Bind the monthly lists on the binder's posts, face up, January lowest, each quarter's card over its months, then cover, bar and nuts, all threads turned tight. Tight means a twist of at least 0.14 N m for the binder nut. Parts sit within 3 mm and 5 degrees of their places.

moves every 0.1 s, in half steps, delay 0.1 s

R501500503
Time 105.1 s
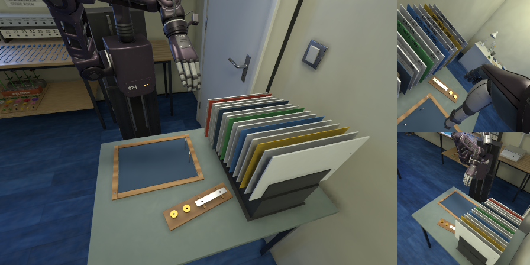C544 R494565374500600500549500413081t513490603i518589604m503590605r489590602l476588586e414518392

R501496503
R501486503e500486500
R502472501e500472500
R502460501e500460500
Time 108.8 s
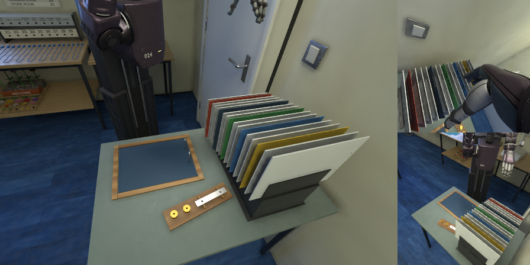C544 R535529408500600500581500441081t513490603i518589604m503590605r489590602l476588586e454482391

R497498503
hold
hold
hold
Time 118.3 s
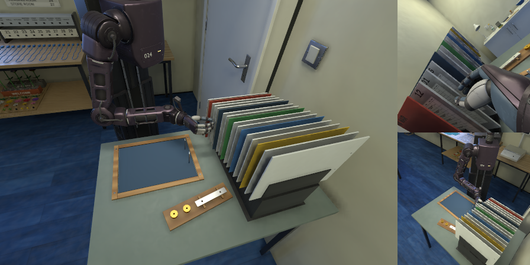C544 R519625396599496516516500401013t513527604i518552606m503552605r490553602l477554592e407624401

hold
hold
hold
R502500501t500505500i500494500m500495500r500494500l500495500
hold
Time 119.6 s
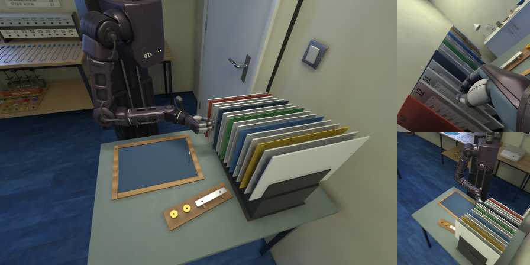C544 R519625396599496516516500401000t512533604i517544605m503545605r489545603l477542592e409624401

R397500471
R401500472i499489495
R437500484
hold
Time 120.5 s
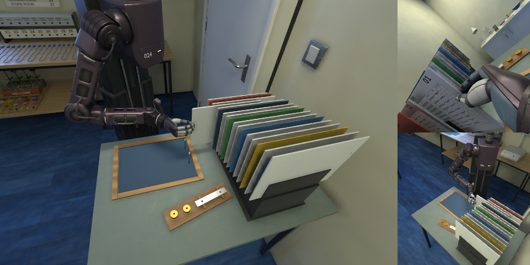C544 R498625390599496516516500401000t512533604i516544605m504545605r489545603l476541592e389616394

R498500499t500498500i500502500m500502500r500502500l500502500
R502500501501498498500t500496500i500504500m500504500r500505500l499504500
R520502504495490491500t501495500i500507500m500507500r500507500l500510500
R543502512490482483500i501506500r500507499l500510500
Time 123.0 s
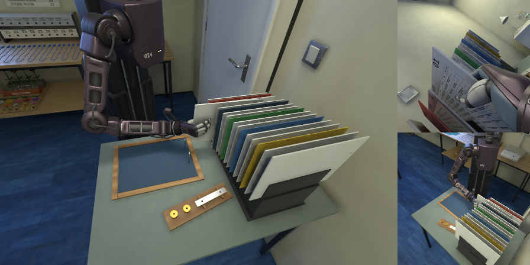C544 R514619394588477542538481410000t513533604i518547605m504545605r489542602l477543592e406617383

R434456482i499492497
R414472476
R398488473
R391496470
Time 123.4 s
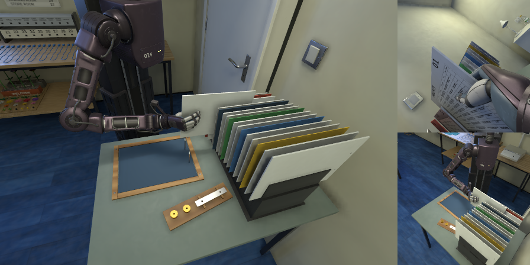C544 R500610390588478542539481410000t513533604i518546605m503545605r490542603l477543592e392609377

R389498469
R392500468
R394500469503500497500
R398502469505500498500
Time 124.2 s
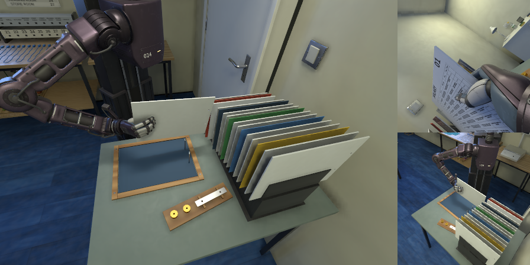C544 R460609378588476540539489408000t513533604i518547605m503544605r490541602l477543592e372577363

R479510482539502510500
R482510481539502510500
R484510482539504510500
R484510482538504512500
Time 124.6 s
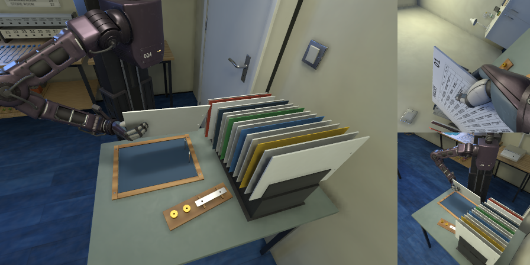C544 R454612374591474532537517409000t513533604i518547605m503544605r490541602l477543592e372571360

R484510482540502513500
R484510482541502511500
R483512484539502510500
R483518484538502512500
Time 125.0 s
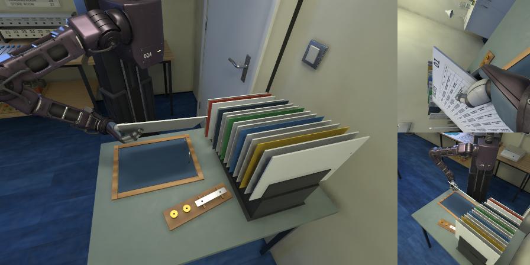C544 R451614369594474523533545417000t513533604i518547605m503545605r490541602l477543592e374563356

R485522485538502512500
R487526485539502510500
R487528485539504510500
R487530485538504512500
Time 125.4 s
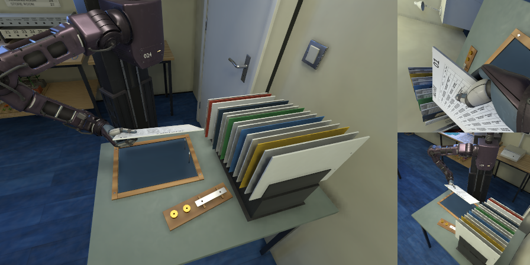C544 R447618365596477515527568432000t513533604i518547605m503545605r490542602l477543592e376558353

R487530485538502512500
R487530485538502512500
R488536488538502512500
R490542489538502512500t502512495m501499499r500497498
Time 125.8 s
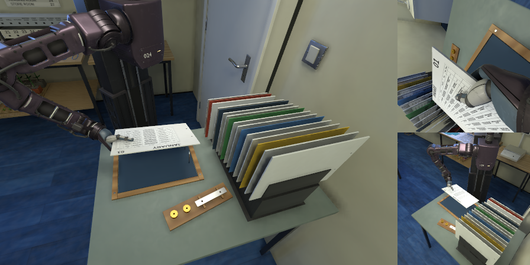C544 R444625362598482507519586453000t513533604i518547605m503545605r490542602l477543592e378554351

R493550495537502510500
R498554499535502511500
R500536500521502507500
hold
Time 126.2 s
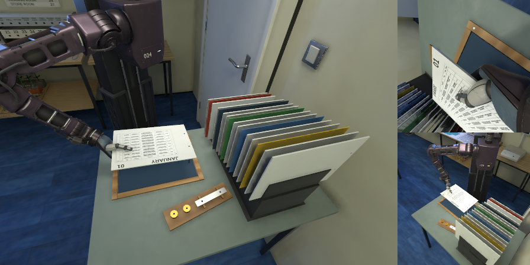C544 R442635360599489502511597476000t513534604i518547606m504546605r489542602l477543592e377557352

R502500501
hold
R502500501503500499500
Rt501511496i499490496
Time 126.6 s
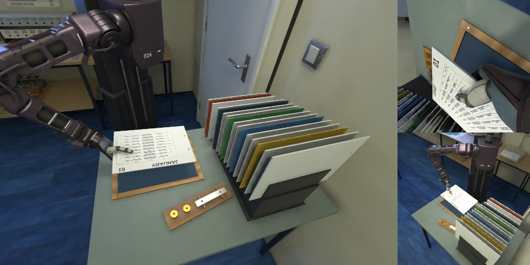C544 R442637360600490501510597480000t513534604i518547606m504546605r489542602l477543592e376558353

R503498503
R503502503
R506510502500500496500
R506512501
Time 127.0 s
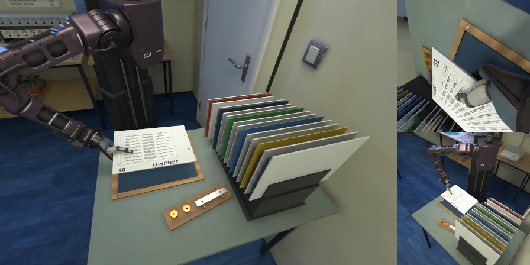C544 R442638360600490501510598480000t513534604i517547605m504546605r489542602l477543592e376558353

hold
R504502502
hold
hold
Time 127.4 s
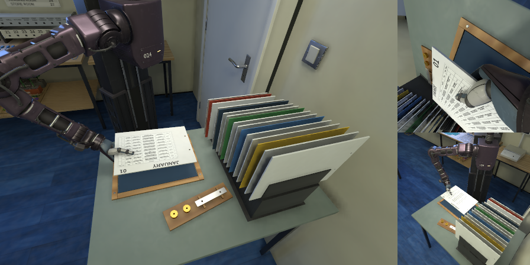C544 R443639360599489501511597480000t513534604i517547605m504546605r489542602l477543592e375561354

hold
hold
R501496503
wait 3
R502504501
R501508503501502498500t500511496m500498500r501496498
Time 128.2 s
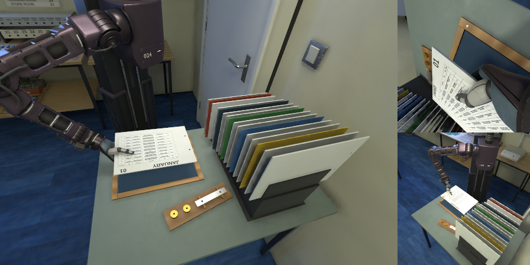C544 R443639360599489501511597480000t513534604i517547605m504546605r489542602l477543592e375560354

R501512503
R501514503
R502516501
R502516501
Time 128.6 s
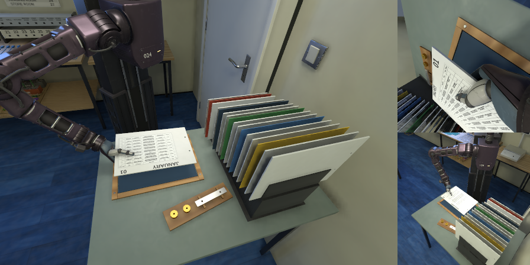C544 R442642360599488500512597480000t513534604i517547605m504546605r490542602l477543592e374563355

R501512503
hold
hold
hold
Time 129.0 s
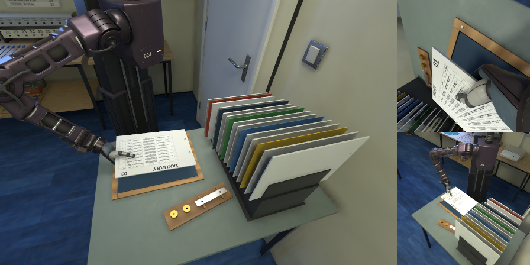C544 R442644360599488500512597480000t513534604i517547605m504546605r490542602l477543592e374566357

R500518500500500504500t500505498i500495498m500499499r500498499
R498538499500500509500t499500500i500499500m500499500r500499500
R490540498501500513500t500498500i500502500m500503500r500503500l500502500
R484530497503502519500t500496500i500505500m500505500r500505500l500505500
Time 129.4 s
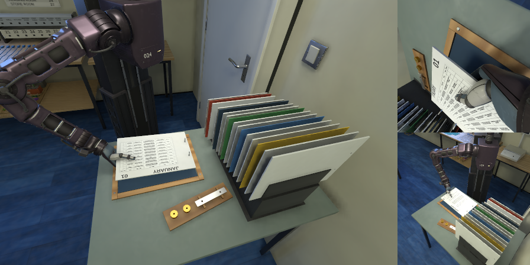C544 R442649360600492500508598480002t513532604i517548606m504546605r489542602l477543592e373568358

R475516493507502525500m500505500r500505500
R467506490507502529500r500502500l500504500
R461504490503502528500i500502500
R456504490500500526500r501499499
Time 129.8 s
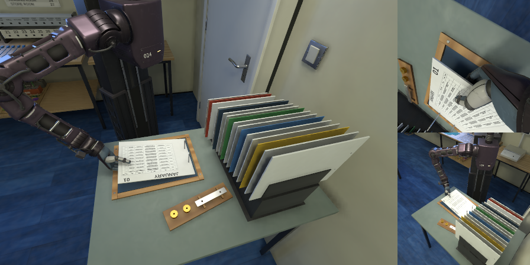C544 R436653358600510499490598484011t513529604i518553606m504551606r489548603l477548592e374565356

R454506486498500521500
R450504485497500518500i500499500
R450504485497500512500
R452500486499500508500r500498499
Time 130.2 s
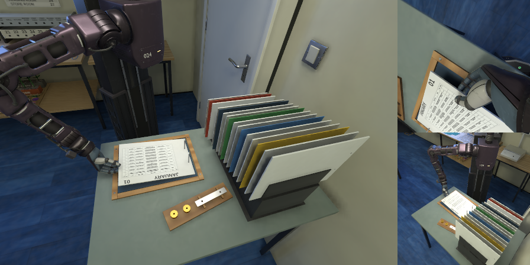C544 R425655355597524499477596482011t513528604i518553606m504551606r490549602l477549592e376559353

R470500494m500501500r500499499l500501500
R490498498499500502500t500499500r500505500l500506500
hold
hold
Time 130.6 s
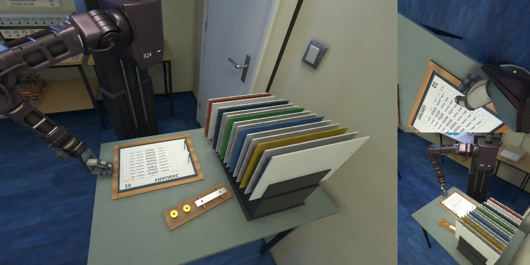C544 R420655354597526498474595482012t513528604i517552606m504552606r490550601l477552592e376556353

Rt500499501
hold
R502494501498500499500t500499500
R500460500485498495500
R500422500470494494500
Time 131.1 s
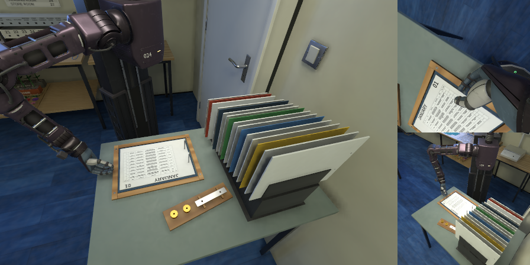C544 R420654354597525498475595480013t513527605i517552606m504552606r490552602l477555592e377556352

R506404501463492490500
R518406499461492490500
R543424497461492490500
R568444495461490490500
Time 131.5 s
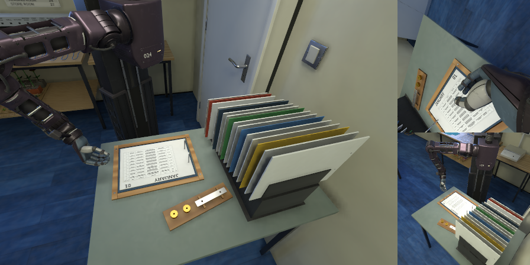C544 R422635353598519498482588456013t513526604i517552606m504552606r490552602l477555592e383545348

R591462491462490488500
R604472491464492489500
R613476490463492490500
R613476490463492490500
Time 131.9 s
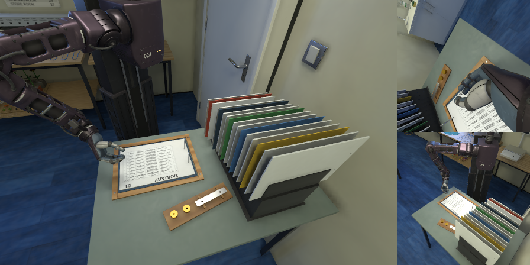C544 R441628351599512500491574433013t513526604i517552606m504552606r490552602l477555592e382546348

R611478491463492490500
R611478489463490490500
R610476487463490490500
R610474482463492490500
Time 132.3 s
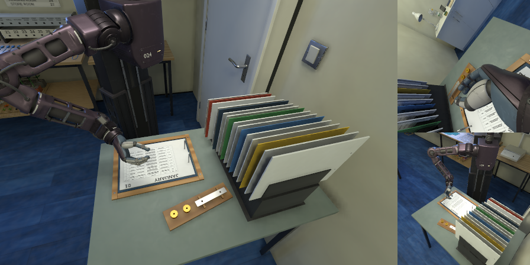C544 R463623349600505504500554416013t513526604i517552606m504552606r490552602l477555592e377560353

R607472475466494492500
R602468466470494494500
R598462455470492494500
R596460450472492494500
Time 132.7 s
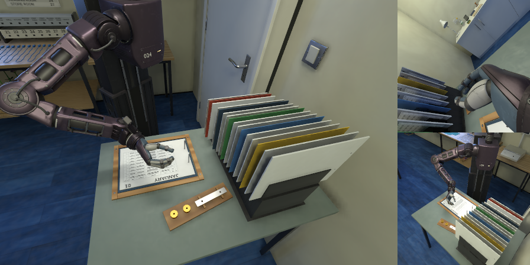C544 R484616343600501508507533406013t513526604i517552606m504552606r490552602l477555592e380579357

R595462452475494493500
R597464457476494494500
R600474471476496494500
R601486489478496495500
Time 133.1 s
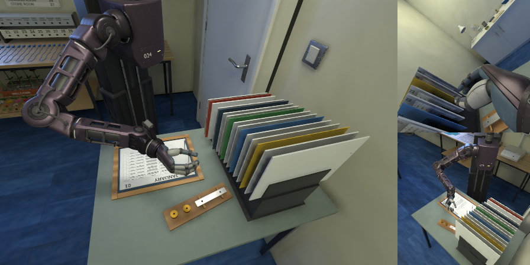C544 R504608334599498513513515402013t513526604i517552606m504552606r490552602l477555592e393589356

R605502509480496496500
R602510522482496497500
R567510521487498499500
hold
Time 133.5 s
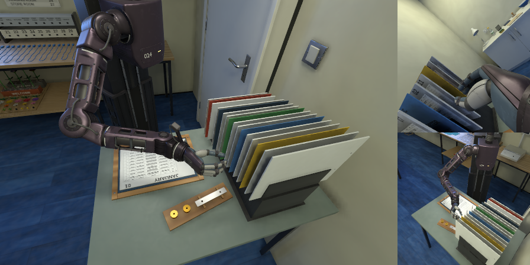C544 R524608335599496516516501401013t513526604i517552606m504552606r490552602l477555592e411600358

hold
hold
hold
hold
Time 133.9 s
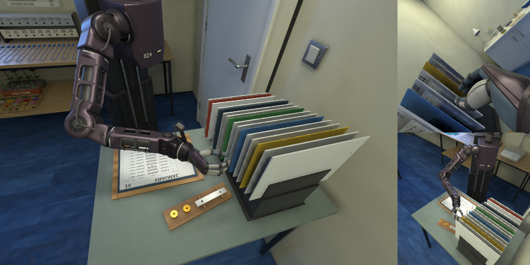C544 R525609336599497516516500401013t513526604i517552606m504552606r490552602l477555592e414601359

hold
R499500502
hold
hold
R501500503
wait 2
R522498510
R545498517
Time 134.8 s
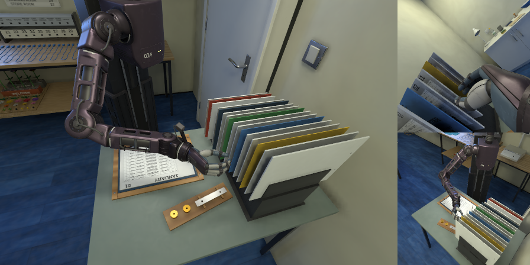C544 R525609336599497516516500401013t513526604i517552606m504552606r490552602l477555592e414602359

R557498520
R553500519
R534498513
hold
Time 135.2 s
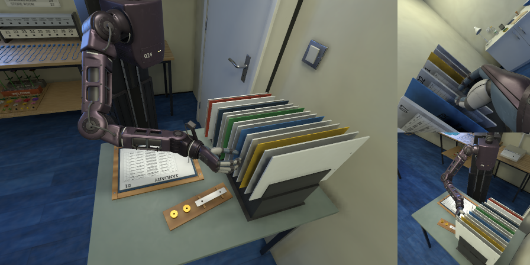C544 R535609339599497516516500401013t513526604i517552606m504552606r490552602l477555592e423604360

hold
R499500502
hold
Rt500503500i500496500m500496500r500497500l500495500
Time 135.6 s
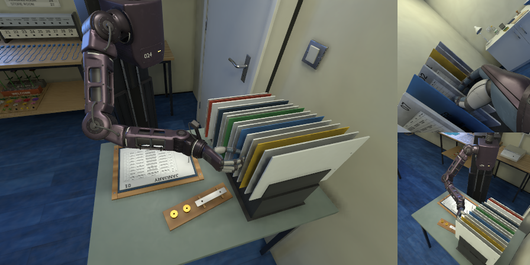C544 R537609339599497516516500401013t513526604i517552606m504552606r490552602l477555592e425604360

Rt500504500i500494500m500494500r500496500l500494500
R501498503t500504500l500494500
R503498503t500504500i500494499m500494499r500496500l501493499
Rt500504500i500494499m500494499r500496500
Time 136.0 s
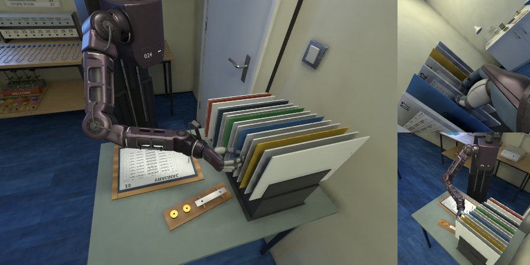C544 R537609339599497516516500401005t513530604i518547606m504547606r490549602l476549592e425604360

Rt500502500r500496500
Rt501506498i500497499m500499499r500493500l500496500
R499500502t502515494i499494497m500498498
R495500502t502521490i499491495m500496497r500498499
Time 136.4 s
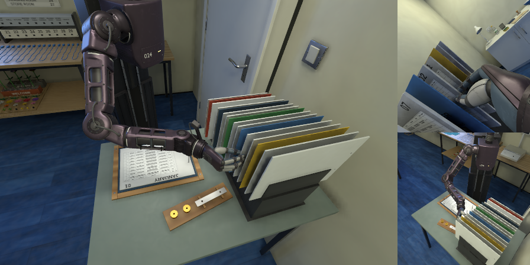C544 R537609339599497516516500401001t513530605i518544605m504544606r490545602l477544591e425604360

R462500492t502520491i499491496r500496498
R424500480i499490496m500494498r501495497l500499500
R399500471m500494497r501495498e405472483
R395498472t502518492
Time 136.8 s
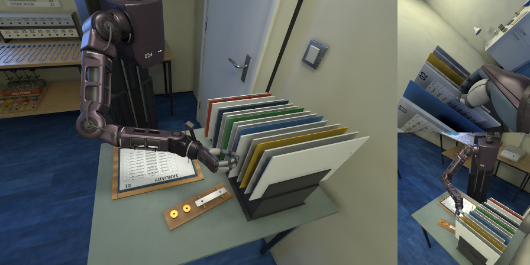C544 R530609337599497516516500401000t513533604i517544605m503545605r489545603l477541592e418603359

R427498482
R471498496
hold
hold
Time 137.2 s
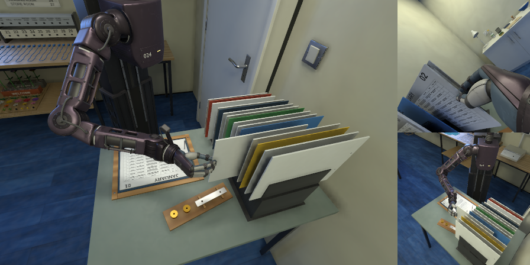C544 R515609333599497516516500401000t512533604i516544605m503544605r490544603l477541592e405598357

hold
R497500501t501511496i501494498m501497499r500497499
Rt500502500i500499500m500499500r500499500
R497500501t500498500i500502500m500502500r500502500l500502500
